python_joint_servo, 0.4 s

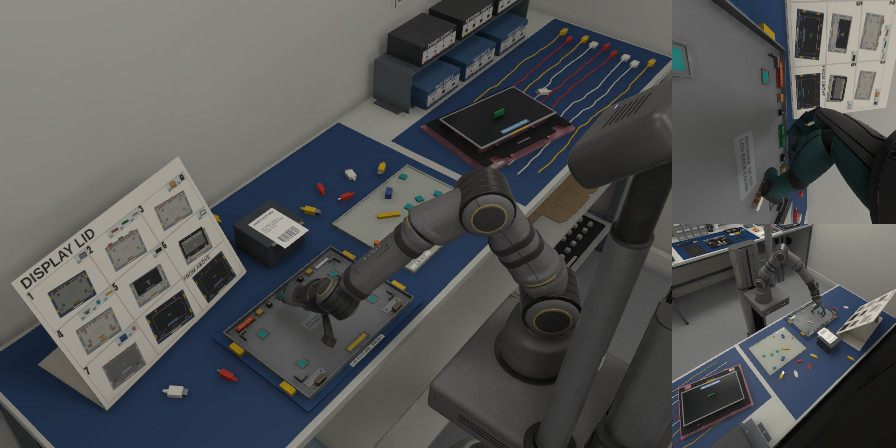R joints -33 26 9 112 -81 44 72, 476 198 46, 20 -54 -82, 93 36 -1, 35, tips 13 7 93, 12 72 94, 5 37 62. Torso joints 538. Base. Camera -201 893 1169, 48 -56 -68, -76 -65 0
arm.servo_j([-0.579, 0.462, 0.161, 1.958, -1.416, 0.764, 1.252])
arm.gripper.move(0.035)
arm.move_thumb(0.013, 0.007, 0.093)
arm.move_index(0.012, 0.072, 0.094)
arm.move_middle(0.005, 0.037, 0.062)
torso.move(0.538)
base.move(0.000, 0.000, 0.000)

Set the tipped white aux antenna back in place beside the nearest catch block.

arm.servo_j([-0.581, 0.461, 0.158, 1.963, -1.427, 0.764, 1.267])
arm.move_thumb(0.012, 0.007, 0.093)
base.move(-0.001, -0.061, 0.001)
